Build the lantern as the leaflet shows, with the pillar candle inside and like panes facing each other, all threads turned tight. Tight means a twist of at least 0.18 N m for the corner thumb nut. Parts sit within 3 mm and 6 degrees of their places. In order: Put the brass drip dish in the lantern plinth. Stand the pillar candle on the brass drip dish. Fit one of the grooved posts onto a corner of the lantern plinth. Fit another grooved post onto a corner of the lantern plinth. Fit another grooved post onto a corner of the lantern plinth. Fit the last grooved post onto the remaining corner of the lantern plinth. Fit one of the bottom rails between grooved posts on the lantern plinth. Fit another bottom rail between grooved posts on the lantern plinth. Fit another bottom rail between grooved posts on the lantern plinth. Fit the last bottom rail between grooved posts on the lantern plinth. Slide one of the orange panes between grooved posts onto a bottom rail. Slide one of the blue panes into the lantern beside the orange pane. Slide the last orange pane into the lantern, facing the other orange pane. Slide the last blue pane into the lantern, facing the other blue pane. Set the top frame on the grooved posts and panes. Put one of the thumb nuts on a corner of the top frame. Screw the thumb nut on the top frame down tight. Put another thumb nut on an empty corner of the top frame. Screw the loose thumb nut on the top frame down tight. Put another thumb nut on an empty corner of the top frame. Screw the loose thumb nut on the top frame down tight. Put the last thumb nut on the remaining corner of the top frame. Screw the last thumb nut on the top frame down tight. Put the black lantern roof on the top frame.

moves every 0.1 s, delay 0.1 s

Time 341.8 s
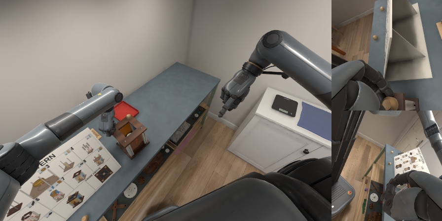C549 R565599339504600500414503450000t535577594i530610621m506540565r487537560e619563277 L427651348499595531499469595023t517473623i525434625m506433625r487458556e408580275

L502499500500444500500t500504500i501495500m500495499r500501505
L502500500499443500500i500495500m500497500r500501505
L502500500500443500500i500498500r500501505
L501500501500443500500i500501500m500501500r500501505
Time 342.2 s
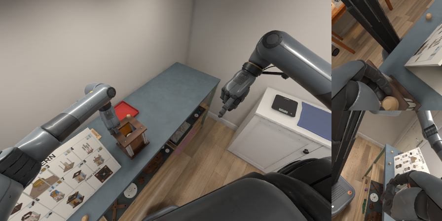C549 R565599339504600500414503450000t535577594i530610621m506540565r487537560e619563276 L428650348478595522434469568032t517477623i526428625m506429625r487459561e409583273

L501499501500443499500i500501500r500501505e488510484
L501499502500443500500i500501500
L500500502501443500500
L500500502501443500500
